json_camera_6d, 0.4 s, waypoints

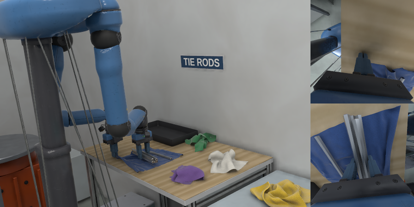R -58 264 1847, 9 97 21, -84 19 -50, 35. L -217 273 1937, 10 97 22, 80 -21 57, 2. Base. Camera 1544, -9 -97 -22
{"right": {"position": [-0.058, 0.264, 1.847], "rotation": [0.531, 0.133, -0.837, -0.842, 0.192, -0.504], "gripper": 0.035}, "left": {"position": [-0.217, 0.273, 1.937], "rotation": [-0.595, -0.121, 0.795, 0.798, -0.206, 0.566], "gripper": 0.002}, "base": [0.000, 0.000, 0.000]}

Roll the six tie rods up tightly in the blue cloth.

{"right": {"position": [-0.082, 0.268, 1.856], "rotation": [0.531, 0.135, -0.836, -0.842, 0.191, -0.504], "gripper": 0.030}, "left": {"position": [-0.217, 0.273, 1.937], "rotation": [-0.595, -0.121, 0.795, 0.798, -0.206, 0.566], "gripper": 0.004}, "base": [0.000, 0.000, 0.000]}
